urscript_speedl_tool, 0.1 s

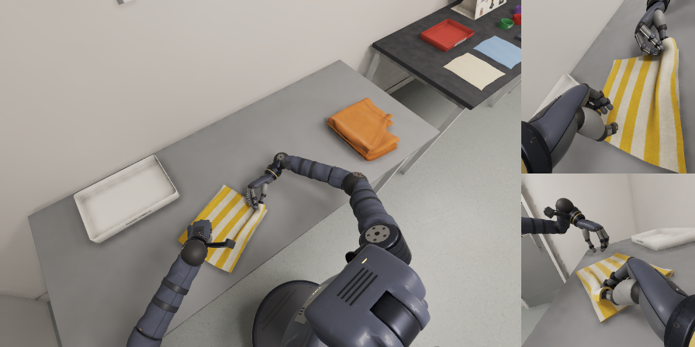R -12 971 431, -6 50 -87, -94 -32 -12, 1, tips 14 38 126, 21 52 126, 4 54 127, -13 49 122, -28 51 109. L -187 927 288, 0 100 0, 16 0 -99, 26, tips 15 -26 125, 21 -68 126, 4 -67 126, -13 -67 122, -28 -69 109. Base. Camera 1817, 0 86 52, 100 0 0

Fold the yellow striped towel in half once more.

speedl(in_tool([0.000, 0.013, -0.002, 0.00, 0.00, 0.00]), a=5) # right
rq_move(163) # right
set_thumb([0.000, -0.123, -0.011]) # right
set_index([0.000, 0.070, -0.020]) # right
set_middle([0.000, 0.106, -0.013]) # right
set_ring([0.008, 0.094, -0.008]) # right
set_little([0.005, 0.105, -0.007]) # right
speedl(in_tool([0.000, 0.000, 0.000, 0.00, 0.00, 0.00]), a=5) # left
rq_move(185) # left
set_thumb([0.000, 0.000, 0.000]) # left
set_index([0.000, 0.000, 0.000]) # left
set_middle([0.000, 0.000, 0.000]) # left
set_ring([0.000, 0.000, 0.000]) # left
set_little([0.000, 0.000, 0.000]) # left
set_base([0.000, 0.000, 0.00])
